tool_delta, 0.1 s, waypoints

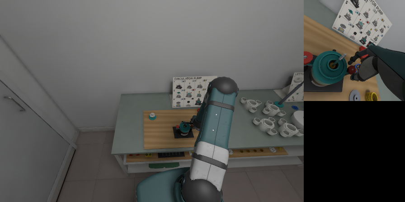R 321 871 549, 0 100 -1, 37 1 93, 8, tips 1 30 124, 30 62 126, 7 44 70. Camera 1739, 0 73 68, 100 0 0

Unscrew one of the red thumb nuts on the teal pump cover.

R500500500500500501508t516494500i486505499m500500500
